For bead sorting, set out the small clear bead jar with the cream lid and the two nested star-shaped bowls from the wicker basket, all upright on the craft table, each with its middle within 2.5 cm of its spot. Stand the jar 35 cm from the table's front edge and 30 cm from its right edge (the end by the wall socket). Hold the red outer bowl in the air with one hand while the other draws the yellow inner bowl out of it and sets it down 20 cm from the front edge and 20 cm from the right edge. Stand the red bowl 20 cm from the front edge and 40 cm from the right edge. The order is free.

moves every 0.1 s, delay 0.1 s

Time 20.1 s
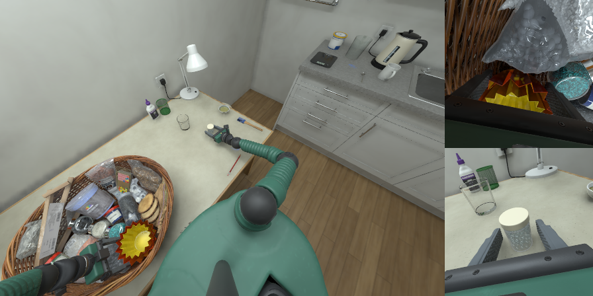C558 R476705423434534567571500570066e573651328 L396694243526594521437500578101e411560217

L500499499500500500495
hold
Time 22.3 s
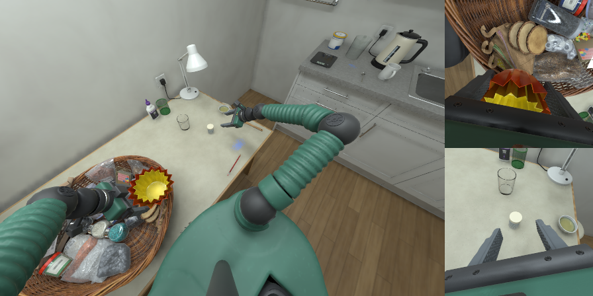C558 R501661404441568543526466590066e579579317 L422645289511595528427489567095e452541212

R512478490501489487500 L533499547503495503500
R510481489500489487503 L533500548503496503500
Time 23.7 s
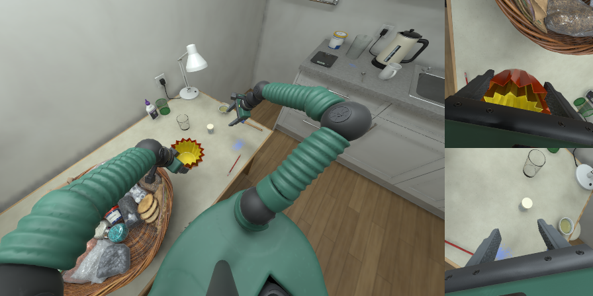C558 R508650395455585527485463592075e570564310 L448651326499594533420479557095e446549234

R496500488499491493500 L521520525502497502500e504517532
R497501491499493494500 L519517522e500517528
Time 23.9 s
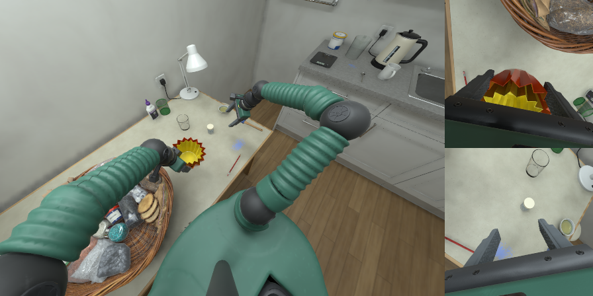C558 R507650395457587525479463591075e570564312 L451654330498594534419478555095e445550237

L509507510e492510513
R500498498500499500500 Le486506503
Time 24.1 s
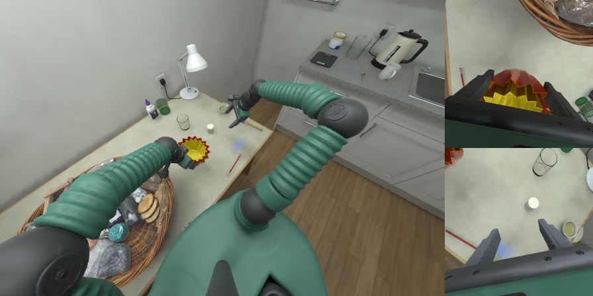C558 R507651393459589523474465590075e568563311 L455657334496594534419477554095e445554242

R500497496500499500504 L502499498501499500500e485507504
R498500492500495497500 L511510510501498501500e496515518
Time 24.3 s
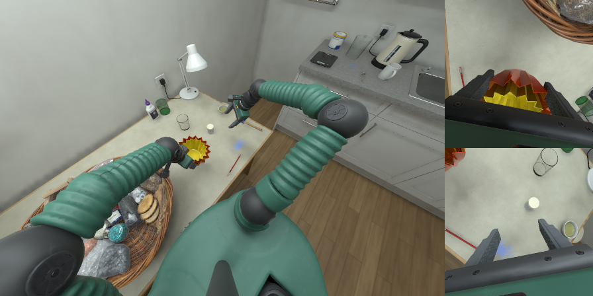C558 R507651393459588522474465590075e568563311 L455657334496594535419477554095e443555243

R496503488499491493500 L521523524502498501500e509523533
R497503491499492494500 L519520522501498501500e504523528
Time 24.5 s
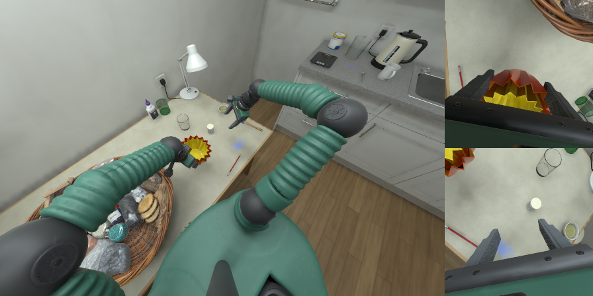C558 R506651392461590521469466589075e568563312 L458661338495594535418476552095e441557246

L509508509501499501500e489517514
Le476515506
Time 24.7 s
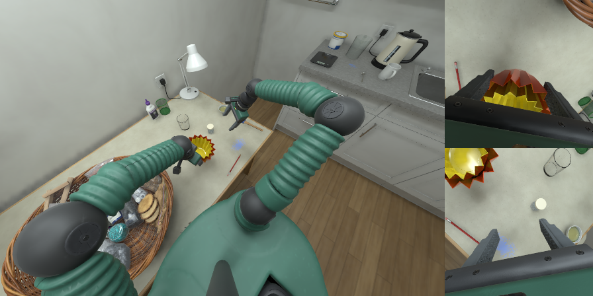C558 R506652389463591518463468587079e566563312 L461665341493594535418475551095e442562252

Le472517505
Le472521506
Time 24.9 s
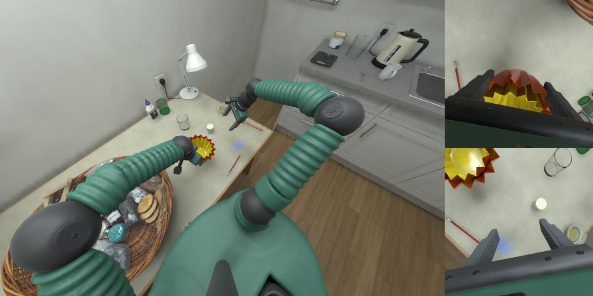C558 R505652389463591518463468587079e566563312 L461665341493593535418474551095e437565253

L500499499e472524507
Le473527507
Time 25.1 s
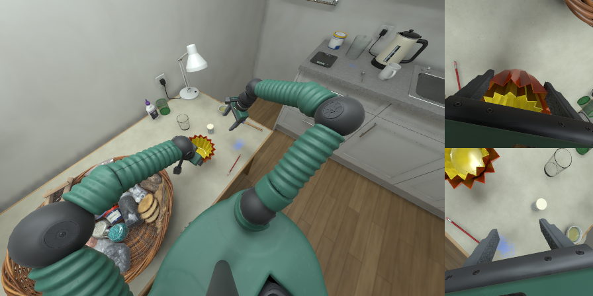C558 R506652390463591518463468587079e566563313 L461664341493593536418474551095e432569254

R500499498500499500503 L502500501e477530509
R497502493499495497500 L512508513501499500500e497532520
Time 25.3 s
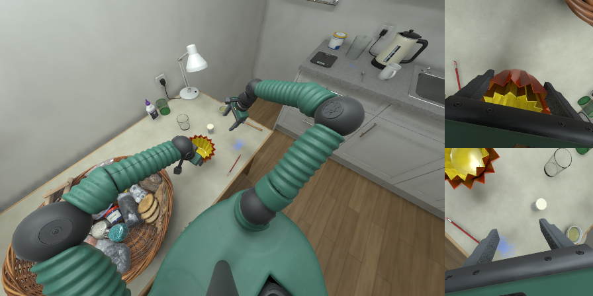C558 R506652390463591518463468587079e567563313 L461665341493593536418474551095e426574255

R493506487499490494500 L525518528502498501500e521531532
R491511483498488492500 L533520536502498502500e537530536
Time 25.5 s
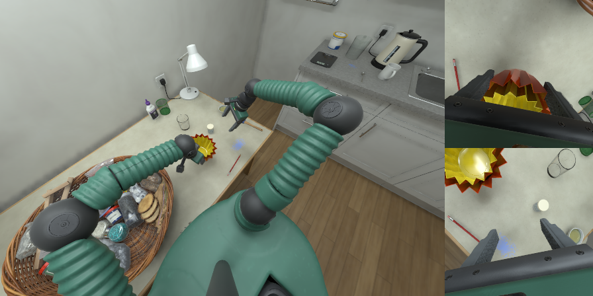C558 R505653388465592516458470586082e566563314 L464667346493593536417474550095e424580258

R490513483498488493500 L534515537502498502500
R492511485499491495500 L527507529
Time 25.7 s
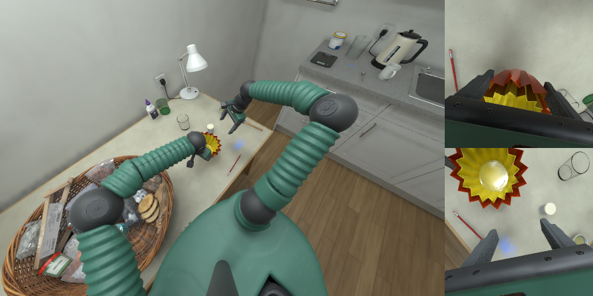C558 R503656385469594511449474582082e564562315 L471672353491593536417473549095e431587265

R494507488499494497500 L519502519
R496502493 L509499509502500500500
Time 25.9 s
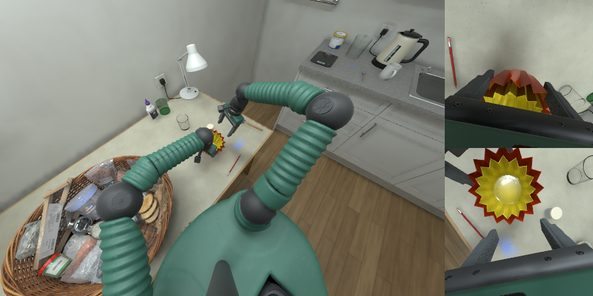C558 R501658382471595509443476579082e562562316 L475673359490593536417472548095e438591270

R498499496500498500500
L501497499
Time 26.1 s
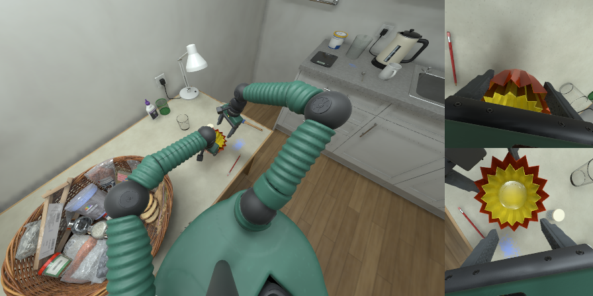C558 R500659381472596508442477578082e561562317 L477674361489592537417472547095e441593272

R500498498500500500500
hold
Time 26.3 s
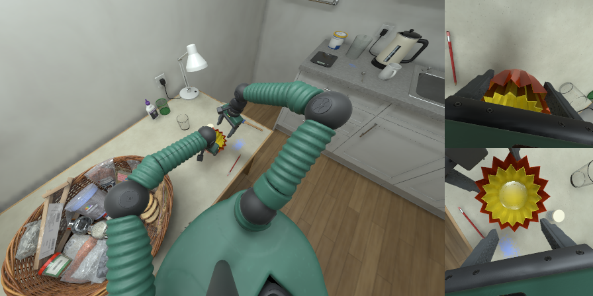C558 R500659381472596508441476577082e562563317 L477673361490592537417472547095e441593272

hold
hold
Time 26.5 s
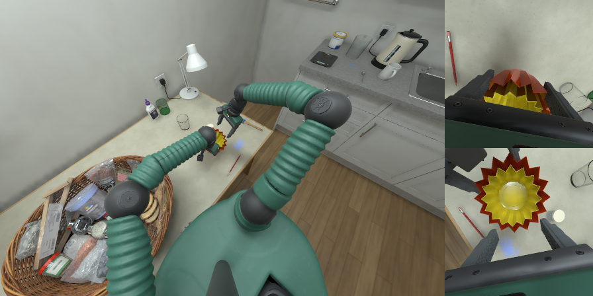C558 R500659381472596508441477578082e561562317 L477673361490592537417472547095e441593272

hold
R500498497 L500498497
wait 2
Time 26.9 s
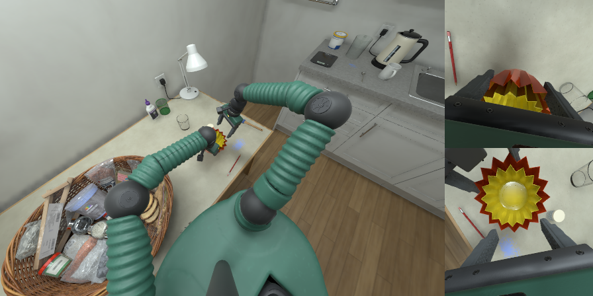C558 R500659381472596508441477578082e561562317 L477673360490592537417472547095e441592272

hold
R498507498499500500500e503508508
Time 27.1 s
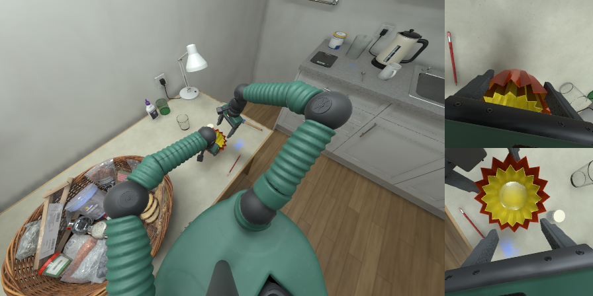C558 R500659381472596508441477578082e561562317 L477673360490592537417472547095e441592272

R497517498498501501500
R496522499498501502500
